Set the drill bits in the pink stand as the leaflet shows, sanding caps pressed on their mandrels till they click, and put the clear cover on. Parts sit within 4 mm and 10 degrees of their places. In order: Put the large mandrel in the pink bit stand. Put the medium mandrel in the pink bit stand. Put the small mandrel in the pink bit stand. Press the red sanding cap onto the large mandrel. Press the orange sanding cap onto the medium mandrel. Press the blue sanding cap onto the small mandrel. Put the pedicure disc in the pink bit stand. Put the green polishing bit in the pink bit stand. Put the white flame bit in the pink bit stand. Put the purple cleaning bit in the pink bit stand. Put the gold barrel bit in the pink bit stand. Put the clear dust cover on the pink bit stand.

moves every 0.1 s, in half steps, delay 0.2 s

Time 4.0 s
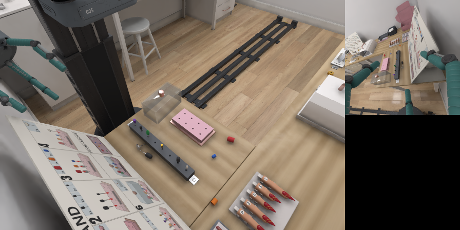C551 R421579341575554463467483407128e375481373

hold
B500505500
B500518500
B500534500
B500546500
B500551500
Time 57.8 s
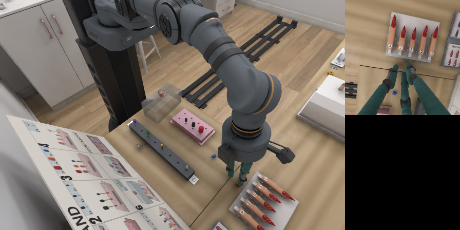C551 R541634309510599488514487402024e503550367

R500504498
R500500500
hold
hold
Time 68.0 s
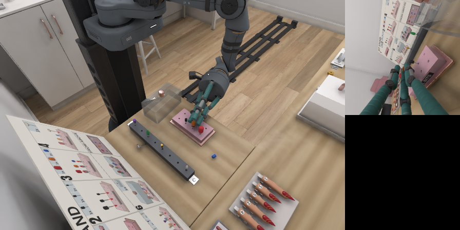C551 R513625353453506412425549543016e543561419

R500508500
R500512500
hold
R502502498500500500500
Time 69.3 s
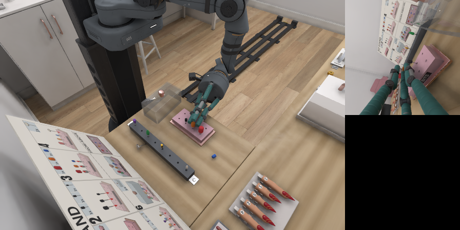C551 R513626353453505412425550543017e543563419

hold
hold
R508486511
R514466522502500500500
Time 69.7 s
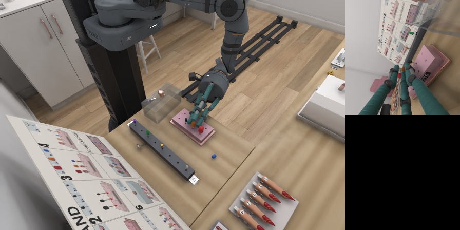C551 R513626353453506412425550543020e543563419

R513444514505500495500
R505434495510502490500
R502454479517502483500
R504482475520502476500
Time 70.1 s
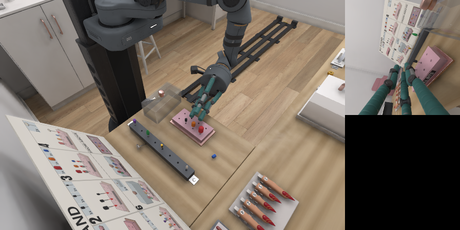C551 R515619356454508412425550544020e544554422

R508498474524504473500
R507504472526506473500
R507504472526506473500
R508504474526504473500
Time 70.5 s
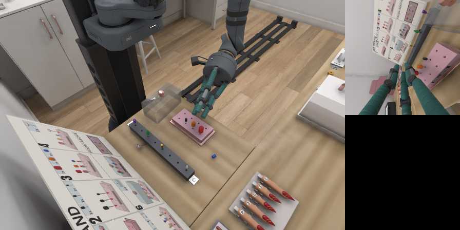C551 R516613351455530416435554553020e537534419

R506506475526506473500
R506506475526506475500
R507506472526506475500
R510504474526508473500
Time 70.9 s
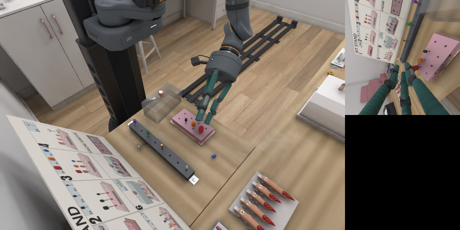C551 R518614346459551424446554565020e526521413

R508504474528508475500
R508504474528508475500
R508504474528508475500
R508504474528510477500
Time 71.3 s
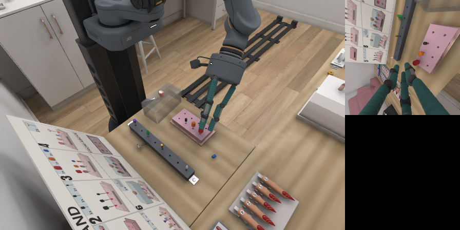C551 R519616340468574441462547580020e516514406

R508504476528510477500
R508504476530510476500
R508504476531510478500
R508506476531510478500
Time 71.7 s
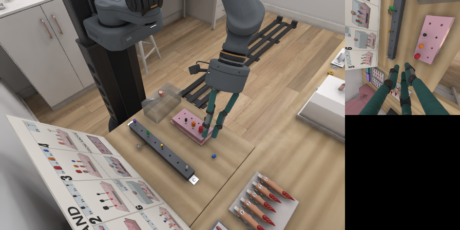C551 R521616334478589460476535591020e507513397

R508508478531510480500
R509514480529510481500
R509534484527510481500
R506556487524508486500
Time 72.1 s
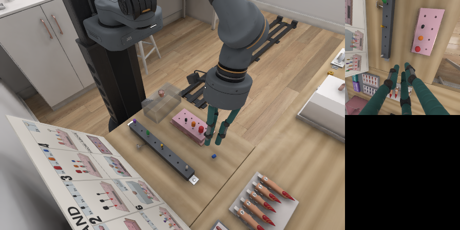C551 R523617329490598482487516598020e500517384

R503564493515504491500
R502560500507502495500
R501542504
R498524502
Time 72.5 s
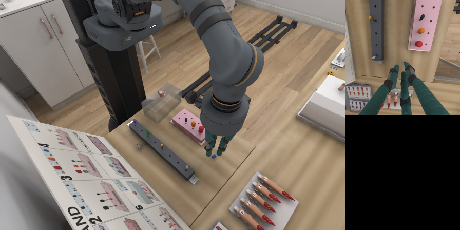C551 R525627325499600499494501600020e497529372

R498510500
hold
hold
R502510502
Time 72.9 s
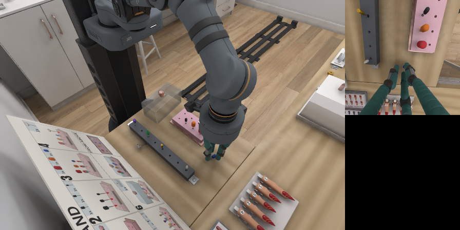C551 R525633325500600500494500600020e497532370

R503520504500500502500
R502520502
R502514500
hold
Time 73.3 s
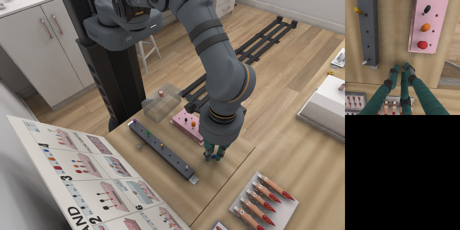C551 R525635326500600500494500600020e498533370

hold
hold
R500500500500500500487
hold
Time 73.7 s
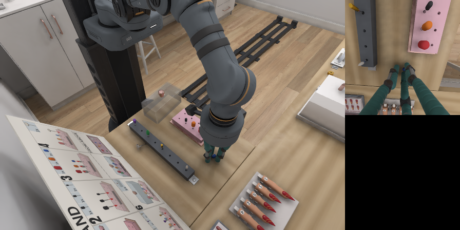C551 R525637326500600500494500600020e498535370

hold
hold
hold
hold
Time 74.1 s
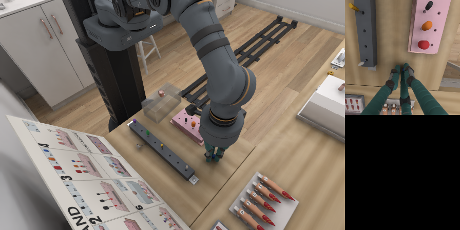C551 R525637326500600500494500600014e498534370

hold
hold
R500490500
R500470500
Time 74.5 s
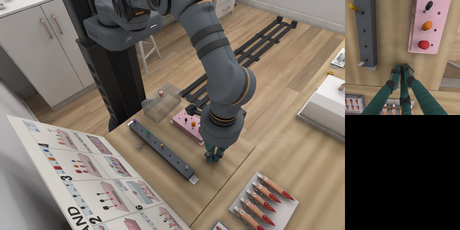C551 R525637326500600500494500600013e498534370

R497446505496498501500
R496426509491496504500
R492430514483494509500
R489456520476490514500
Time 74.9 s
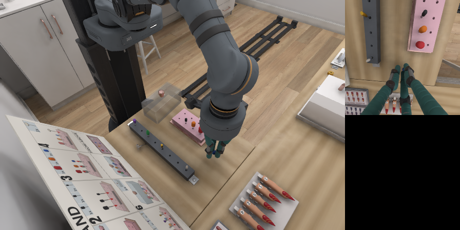C551 R525628326500600497493503600013e497530372

R486480523472488515500
R486490523471488517500
R486494523471488517500
R488496524471488517500
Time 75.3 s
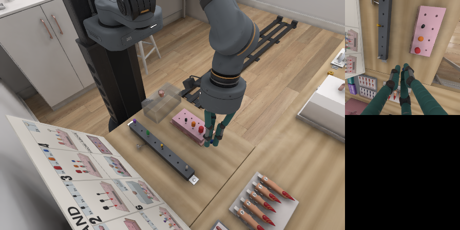C551 R522620330492597479485520597013e498516384

R488496524471488519500
R488496524471490519500
R488496524471490519500
R488496524471490521500e540510554
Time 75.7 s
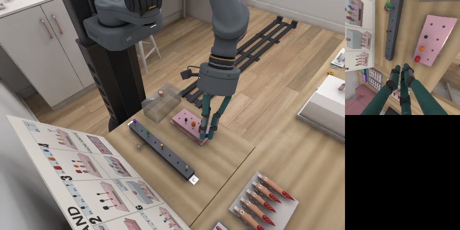C551 R519619335484589457472538588013e503511397

R488494523471490521500
R488494524471490521500
R488494523471492521500
R488494523471492521500
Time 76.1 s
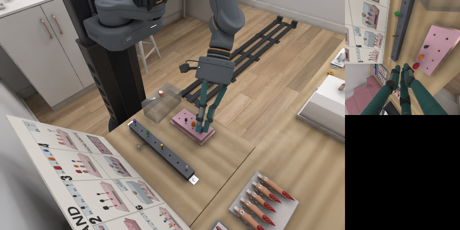C551 R516617340477575438459550576013e511512408

R490494524472492523500
R490494524472494523500
R488494524472494523500
R488494524472494523500
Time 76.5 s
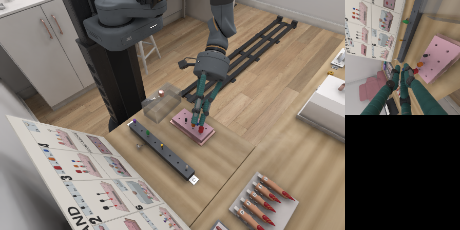C551 R513616345471556422446557562013e520517414

R488492524474494523500
R488492524474496523500
R486494525474498525500
R488494526474498525500
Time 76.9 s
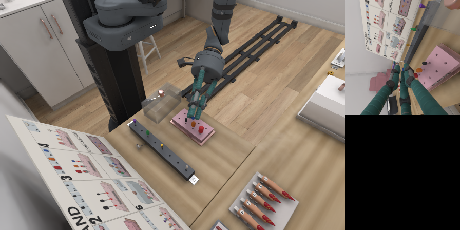C551 R511614351467534412434558547013e530529417

R488500526474498523500
R490512524476498523500
R491526518481500518500
R494536509488500510500
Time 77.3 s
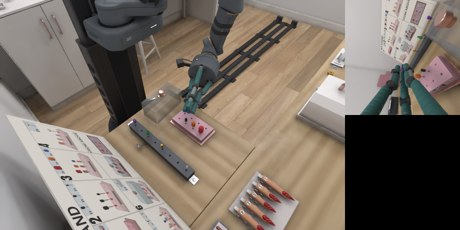C551 R508614356465510407423554534013e539545421

R497536505
R498526500
R500514500
R500506500
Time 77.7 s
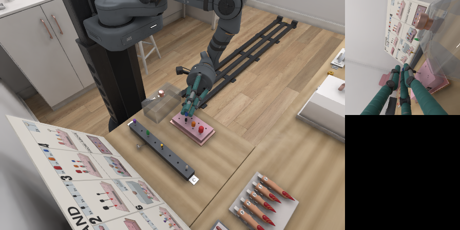C551 R507620358465499406419551530013e543563422

hold
hold
R500502500
R500504500
R500508498
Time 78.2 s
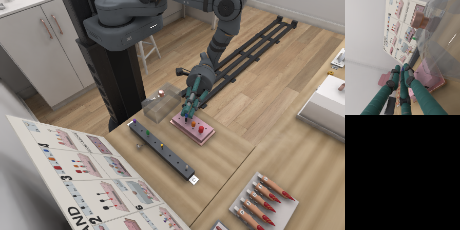C551 R507622358465500406419551530013e543564422

R500510498
R500510498
R500510500
R500510500502500502500
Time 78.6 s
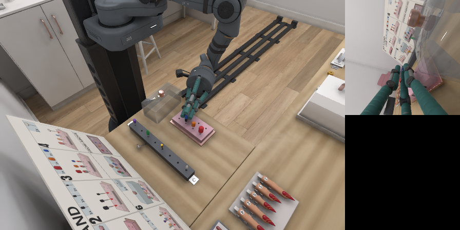C551 R507623358465500406419551530013e543566422

R500510500
R500510500500500500500
R500510500
R500508500
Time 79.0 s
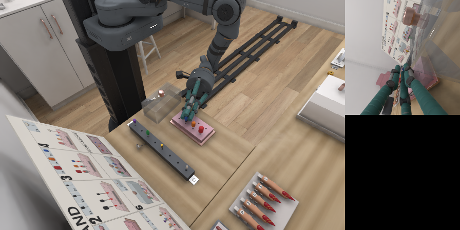C551 R507626358465500406419550530013e542567422

R500508500
R500508500
R500510500
R500512498
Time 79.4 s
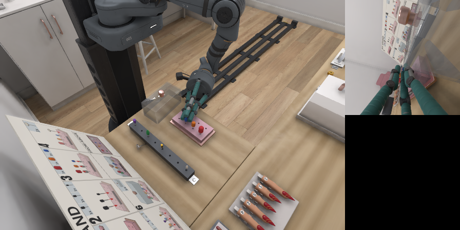C551 R507627358465499406419551530013e542570422

hold
R502500500502500500500
R502502498
R500502498
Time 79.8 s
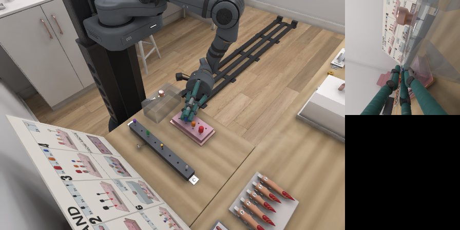C551 R506627358465498406419551529013e542571422

hold
hold
hold
R500502500502500500510
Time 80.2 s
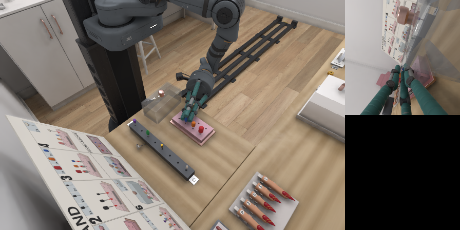C551 R507627358465499406419551530013e542570422

R500502500502500502505
hold
hold
hold
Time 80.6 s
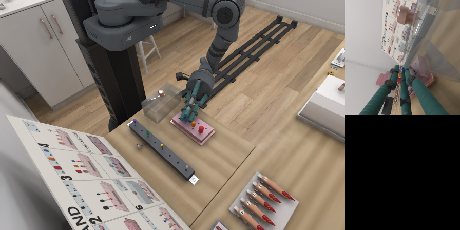C551 R507628358465500406419550530018e542570422

hold
R504488513
R509472525502500498500
R503446516503500495500
R491430497509502492500
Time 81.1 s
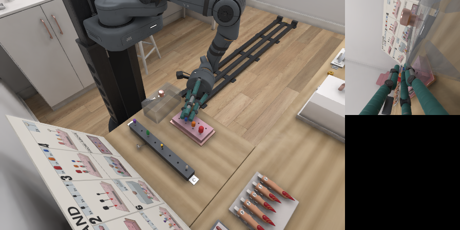C551 R507626360465500406419550530018e543569423

R477448484516504487500
R468476479521506482500
R463492476525508479500
R461498476524510477500
